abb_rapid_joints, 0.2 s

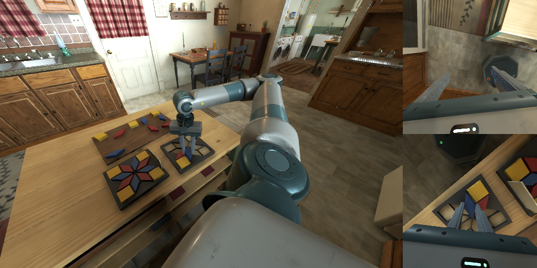R joints 96 84 -99 137 -92 88 -62, 379 -414 53, 0 0 -100, 91 41 0, 34. L joints 2 113 17 126 119 -90 39, 377 438 258, 0 0 -100, 0 -100 0, 128. Torso joints 609. Base. Head -59 41. Camera 97 -72 542, 39 -64 -66, -85 -52 0
T_ROB_R: MoveAbsJ [96.1,83.9,-98.8,136.6,-91.6,87.5,-61.7], vmax, fine, tool0;
T_ROB_R: g_MoveTo 33.5;
T_ROB_L: MoveAbsJ [1.6,113.1,16.6,126.2,119.2,-90.1,39.4], vmax, fine, tool0;
T_ROB_L: g_MoveTo 128.0;
Set_torso [608.6];
Set_base [0.0,0.0,0.0];
Set_head [-58.5,40.9];

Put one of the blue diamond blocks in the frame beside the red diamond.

T_ROB_R: MoveAbsJ [94.7,83.9,-99.6,136.6,-93.2,86.1,-61.3], vmax, fine, tool0;
T_ROB_R: g_MoveTo 24.6;
